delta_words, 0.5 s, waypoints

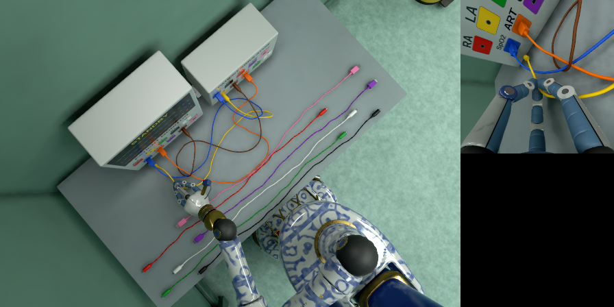R -187 1230 -20, -67 50 55, 38 87 -32, 0, tips 0 -6 149, 6 4 148, -8 5 149. Base. Camera 1274, 0 100 8, 100 0 0

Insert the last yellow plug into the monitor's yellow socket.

R right 12 up 25 near 11 tipaway 0t500512494i486491491m515491492
